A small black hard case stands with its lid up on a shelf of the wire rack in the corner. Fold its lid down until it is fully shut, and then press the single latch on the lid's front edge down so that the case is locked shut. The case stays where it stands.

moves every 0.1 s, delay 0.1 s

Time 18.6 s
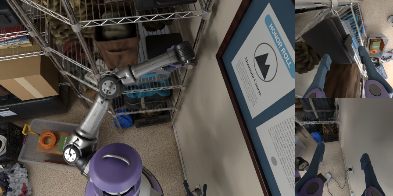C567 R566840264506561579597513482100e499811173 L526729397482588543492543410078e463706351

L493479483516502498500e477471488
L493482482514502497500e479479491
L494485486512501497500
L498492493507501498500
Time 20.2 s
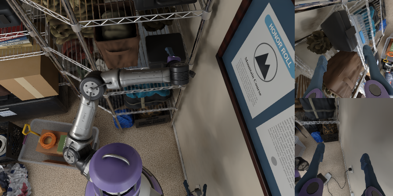C567 R566840264506562579597513482100e499811173 L522717387487572569491568427100e451691345

done
